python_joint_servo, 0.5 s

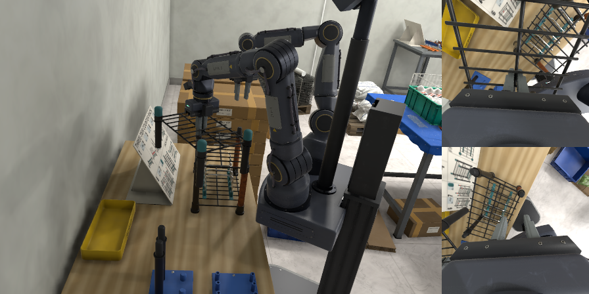R joints -16 13 7 96 -21 80 58, 405 -151 400, 0 -1 -100, -50 -86 1, 36. L joints -27 12 -13 103 -17 71 -5, 400 176 360, 0 -1 -100, -45 -90 1, 6. Torso joints 531. Base. Camera -199 1197 910, 40 -80 -45, -87 -48 8
right.servo_j([-0.281, 0.225, 0.121, 1.678, -0.358, 1.398, 1.020])
right.gripper.move(0.036)
left.servo_j([-0.473, 0.208, -0.220, 1.802, -0.303, 1.240, -0.092])
left.gripper.move(0.006)
torso.move(0.531)
base.move(0.000, 0.000, 0.000)

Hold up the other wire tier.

right.servo_j([-0.436, 0.455, 0.096, 1.754, -0.378, 1.147, 1.587])
left.servo_j([-0.290, 0.150, -0.375, 1.984, -0.340, 1.013, 0.003])
left.gripper.move(0.000)
